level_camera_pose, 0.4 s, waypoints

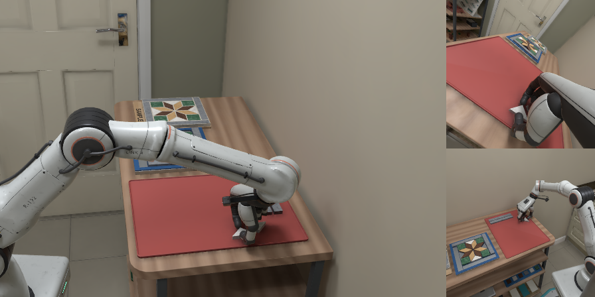R 104 883 1074, 0 100 0, -28 0 96, 11, tips 24 43 155, 25 89 157, 9 61 101, -14 57 90, -30 55 81. Base. Camera 891, 3 50 86, 100 -6 0
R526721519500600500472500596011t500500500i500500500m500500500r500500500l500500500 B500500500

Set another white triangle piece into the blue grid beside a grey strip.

R526720519500600500472500596000t500504499i500496499m500501493r500501495l500502495
